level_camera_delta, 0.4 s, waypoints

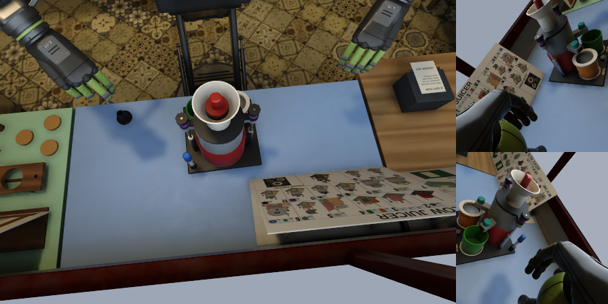R -299 470 299, 0 100 0, 76 0 -65, 32, tips 15 24 124, 24 70 125, 6 70 125, -10 41 66, -22 39 59. L 290 501 397, 0 100 0, 54 0 84, 39, tips 15 -20 125, 21 -73 126, 4 -74 125, -12 -74 121, -28 -76 109. Base. Camera 1513, -2 96 29, 100 2 0

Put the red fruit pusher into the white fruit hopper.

R424527516500503500500t500500500i500500500r500500500l500500499 L500499500500500500500t501500500i500500500m500499501r500501500l500500500 B500500500
